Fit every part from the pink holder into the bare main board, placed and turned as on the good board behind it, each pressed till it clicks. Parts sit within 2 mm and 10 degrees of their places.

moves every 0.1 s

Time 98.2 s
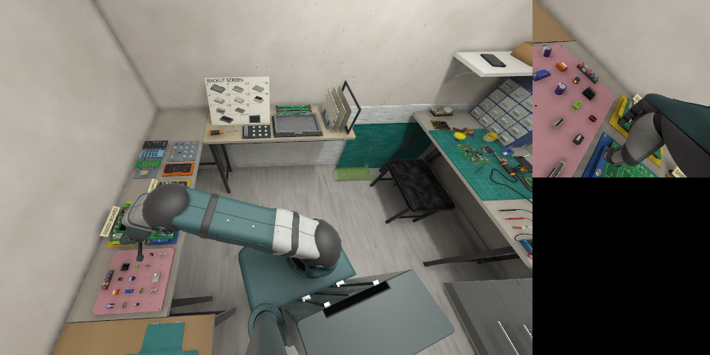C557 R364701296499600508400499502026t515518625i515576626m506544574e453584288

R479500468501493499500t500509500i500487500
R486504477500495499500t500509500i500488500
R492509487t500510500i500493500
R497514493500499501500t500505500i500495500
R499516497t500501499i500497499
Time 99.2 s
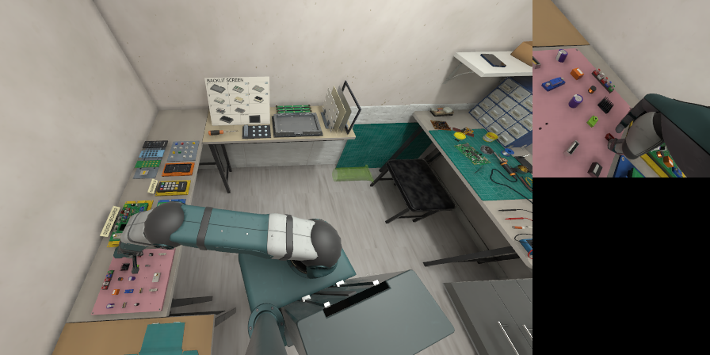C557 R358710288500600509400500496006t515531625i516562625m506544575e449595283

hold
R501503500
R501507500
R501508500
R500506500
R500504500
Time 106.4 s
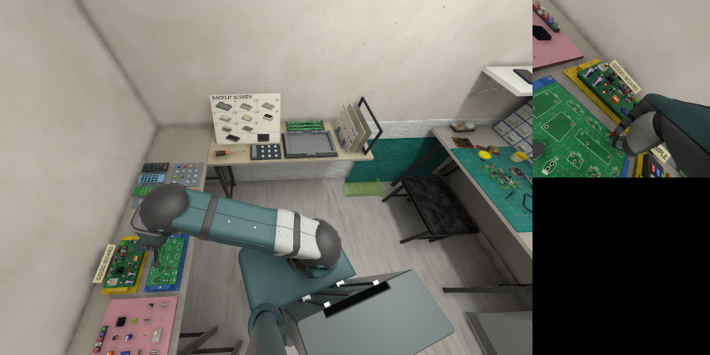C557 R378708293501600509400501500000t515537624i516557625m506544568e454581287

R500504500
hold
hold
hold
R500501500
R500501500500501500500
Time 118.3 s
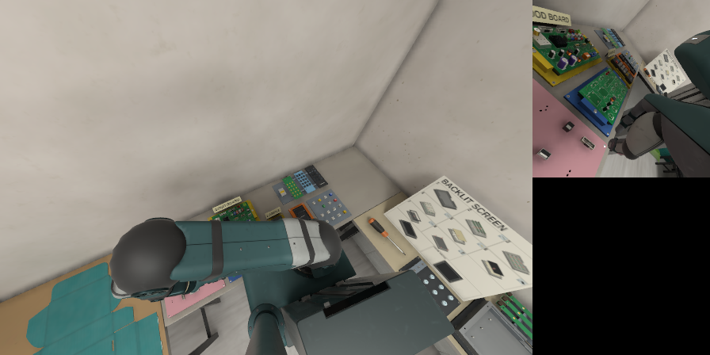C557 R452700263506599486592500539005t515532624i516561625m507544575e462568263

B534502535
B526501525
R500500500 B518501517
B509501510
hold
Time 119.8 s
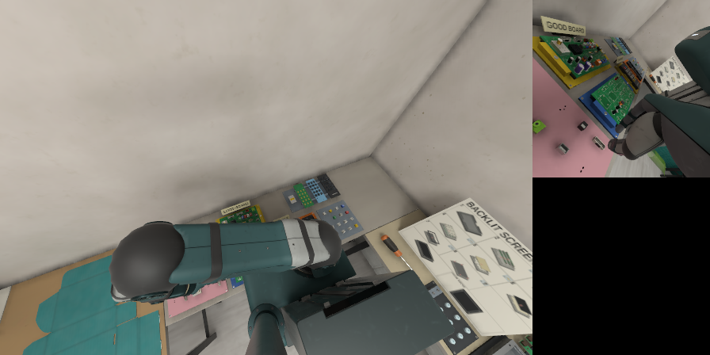C557 R452702262505599487593500538006t515532624i516561625m507544575e461569263

R499514496
R500516499501500500500
R500516500
R500513500
R500509500
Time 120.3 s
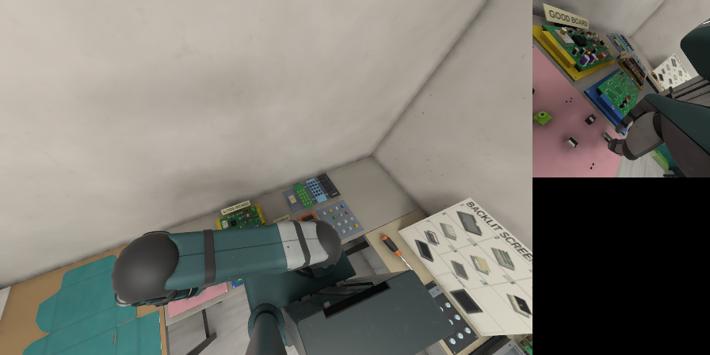C557 R452709261505599488593499537006t515532624i516562625m507544575e458575261

R500504500500500501500
R500501500
hold
hold
R500503501
R500507501
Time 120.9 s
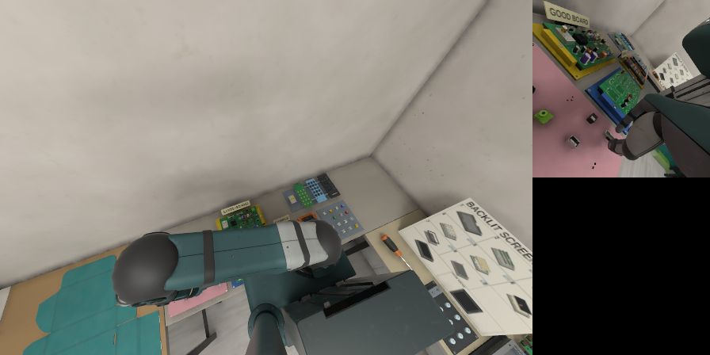C557 R451711261504599488593500537006t515531624i516562625m507544575e457576261

R500508501
R500506500
R500504500
R500502500
hold
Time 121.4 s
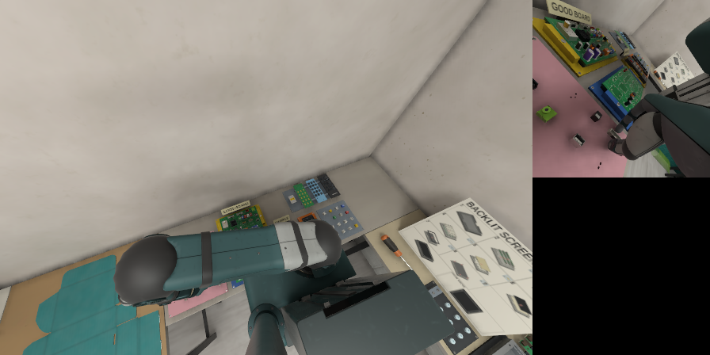C557 R451713261504599488593500537006t515532624i516562625m507544575e456579261

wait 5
Rt500505500i500496500
hold
R500500501t500505500i500496500
Rt500505500i500495500
Rt500504500
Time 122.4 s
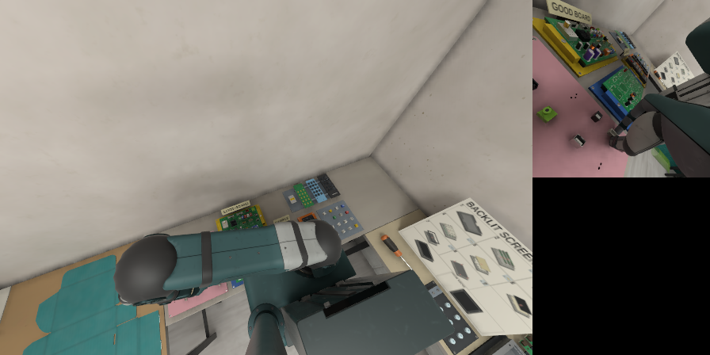C557 R451714262504599488593500537000t515537624i516558626m507544575e456579261

Rt501500500i500497500
Rt501504498i501496498m500500498
Rm500500497
Rt500507498i501495498
Rt500506499m500500497
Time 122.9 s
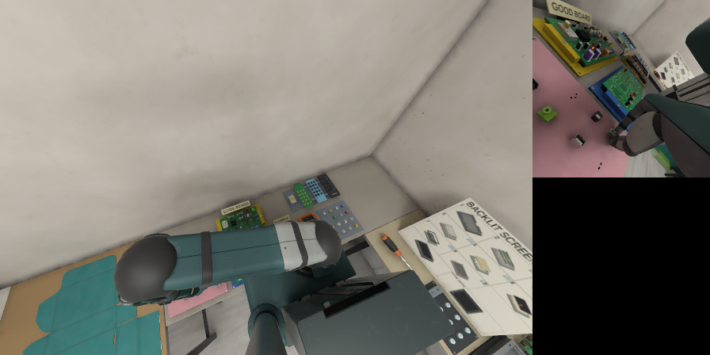C557 R451714262504599488593500537000t515538624i516556625m507544572e456579261

Rm500500497
R501499500i501494499m500500497
R501497500m500500497
R500496500
R500492500
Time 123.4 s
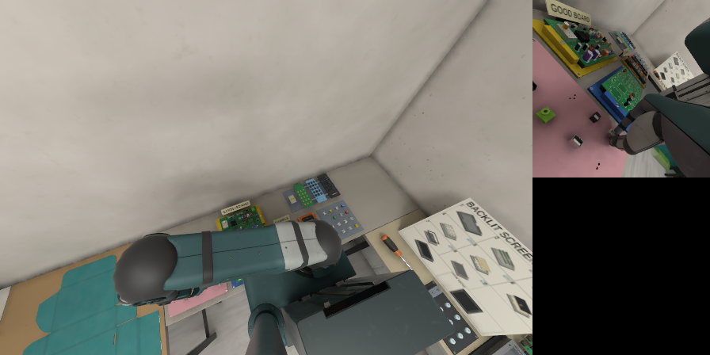C557 R451712262504599488593500537000t515538625i516556626m507544568e457578261

R500487500
R500480500
R499474500499499500500
R496475499497496501500
R492482498493492502500
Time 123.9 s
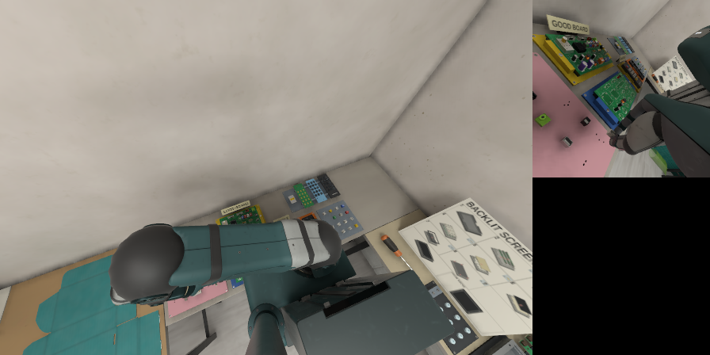C557 R450701261504599485591503541000t515538625i516556626m507544568e461569262

R488490497489487504500
R482496496485482507500
R477500495483477509500
R474501495482473511500
R472501495483471512500
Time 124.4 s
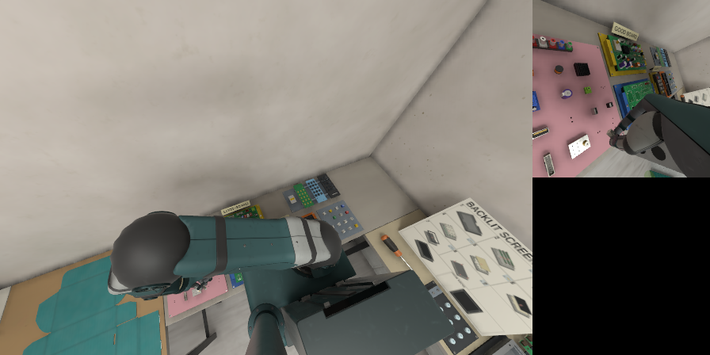C557 R439699258501591458566531568000t515538625i516556626m507544568e464565265

R472500496485471512500
R471501496486470513500
R471501497488469514500
R471501499490468514500
R470500500492468514500
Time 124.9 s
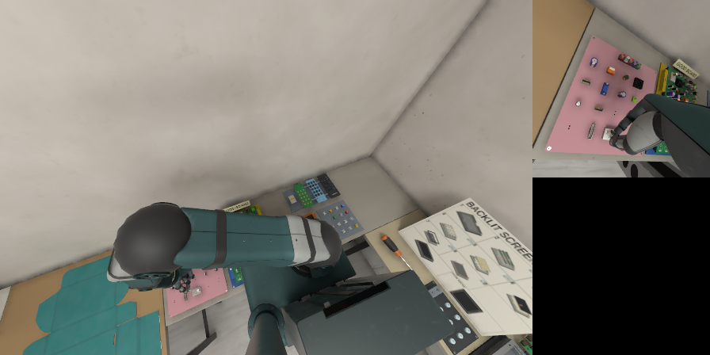C557 R425700256510581442518556581000t515538625i516556626m507544568e463564268

R469500501494468514500
R469500503496468515500
R469500505498468515500
R470499506500468515500
R470499508502468515500
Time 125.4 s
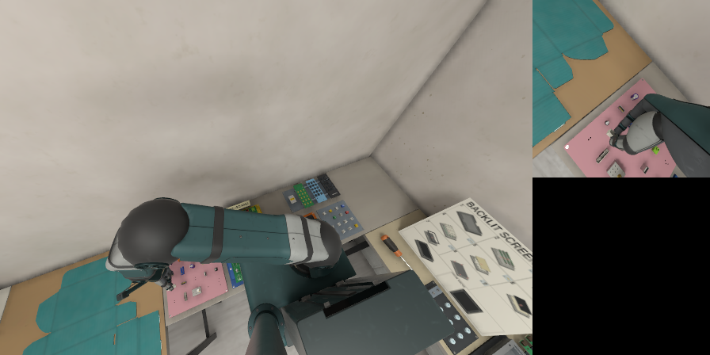C557 R407699258524582449450556567000t515538625i516556626m507544568e462567271

R470499510504468515500
R470499511506468516500
R471499513508469516500
R471499515510470515500
R472499516512470515500t502505499
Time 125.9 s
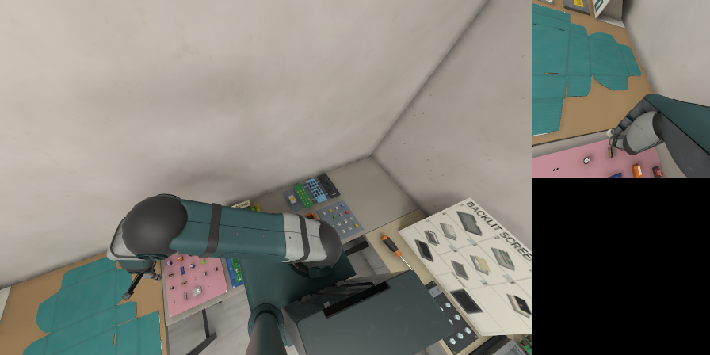C557 R391699266522594476409529530000t515538625i516556626m507544568e459570275

R473500517514471515500
R474500519515472515500
R476499518515476514500
R481500515514480511500
R486500512511486508500
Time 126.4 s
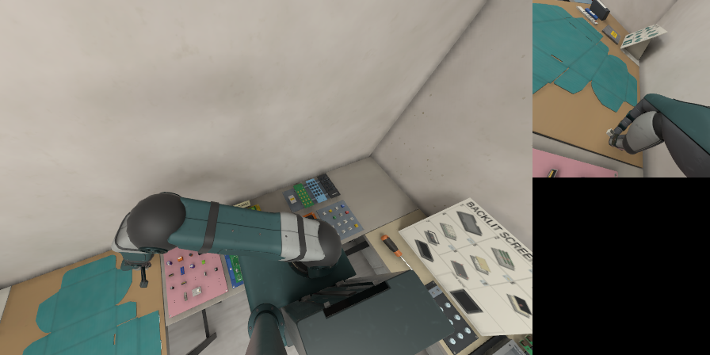C557 R379699275505600505400505493000t516537625i516556626m507544568e457574278

R492500508507491506500
R496500505504495503500
hold
hold
R500500500500500501500
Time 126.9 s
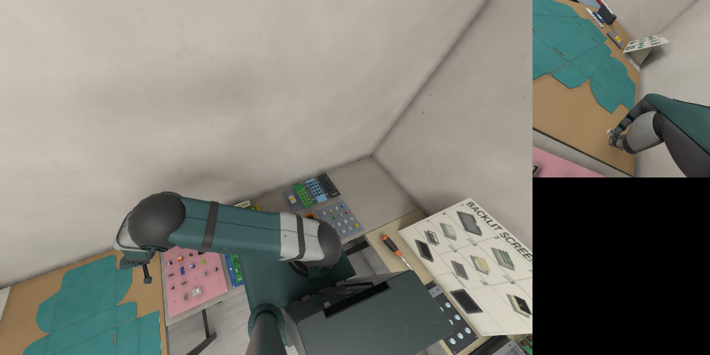C557 R376699278499599513401501485000t516537625i516556626m507544568e456575279

hold
hold
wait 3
B497500496
B491500489
B483500480
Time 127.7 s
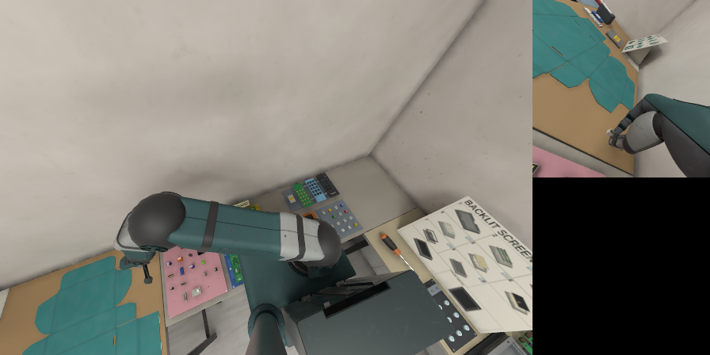C557 R376700278498599513401500485000t516537625i516556626m507544568e457575278

B477501473
R501499500 B470501465
B464501460
B458502452
R501500500 B453502444
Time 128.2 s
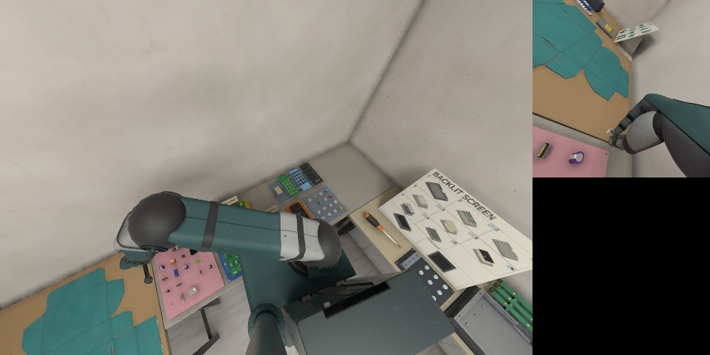C557 R376699278498599513401500485000t516537625i516556626m507544568e456575279

B448503439
B444503434
B440504428
R500500500 B436504424
B433505421
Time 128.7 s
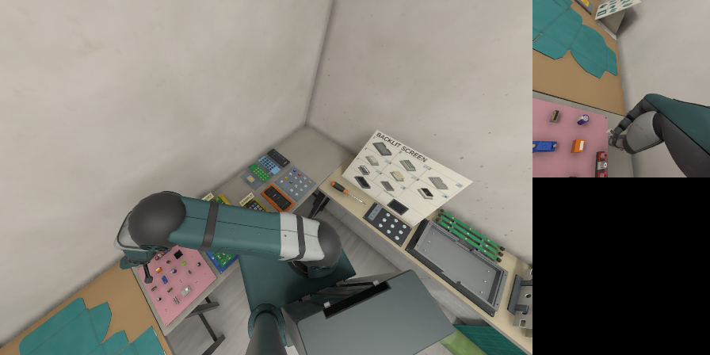C557 R376699278498599513401500485000t516537625i516556626m507544568e456575278

B431505419
B430506417
Rt500505498 B429506417
R500500501 B428506417
B429506418
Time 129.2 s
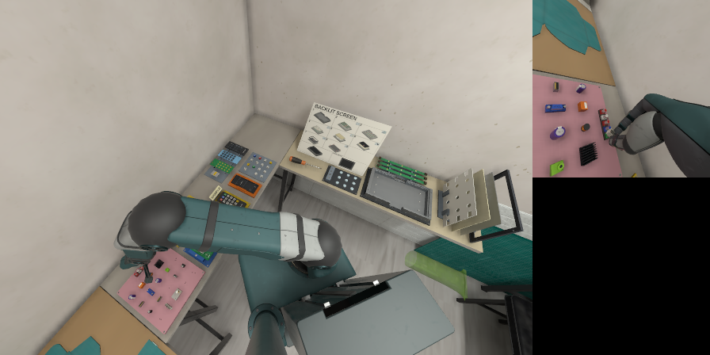C557 R376700278498599513401500485000t516537625i516556626m507544568e456575278

B430506418
B432506421
B435505424
B438505428
B442504432
